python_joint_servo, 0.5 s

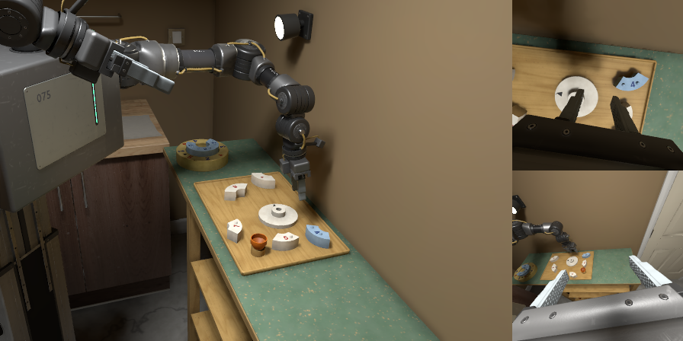R joints 146 48 -89 141 -49 3 -26, 395 -96 584, 57 66 -50, 78 -62 7, 110. L joints 88 56 -102 96 -73 -13 -16, 533 451 126, 17 9 -98, 57 -82 2, 49. Torso joints 871. Base. Camera 791 -706 797, -29 84 -46, 93 35 6
right.servo_j([2.547, 0.830, -1.547, 2.469, -0.862, 0.060, -0.456])
right.gripper.move(0.110)
left.servo_j([1.535, 0.986, -1.773, 1.679, -1.269, -0.225, -0.278])
left.gripper.move(0.049)
torso.move(0.871)
base.move(0.000, 0.000, 0.000)

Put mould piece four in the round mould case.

right.servo_j([2.549, 0.831, -1.546, 2.464, -0.863, 0.068, -0.458])
left.servo_j([1.606, 0.883, -1.890, 1.576, -1.280, -0.134, 0.111])
torso.move(0.869)
